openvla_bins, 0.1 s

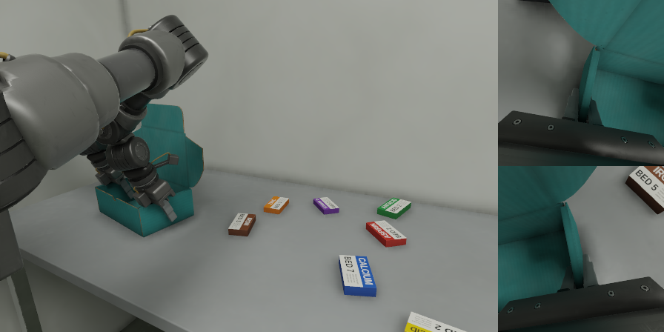R -211 131 874, 32 76 57, 74 17 -65, 9. L -380 87 1039, 32 76 57, 74 18 -65, 10. Base. Camera 403, -4 -96 -29

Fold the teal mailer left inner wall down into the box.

129 128 128 127 128 127 113 128 127 128 129 128 128 115 128 128 128
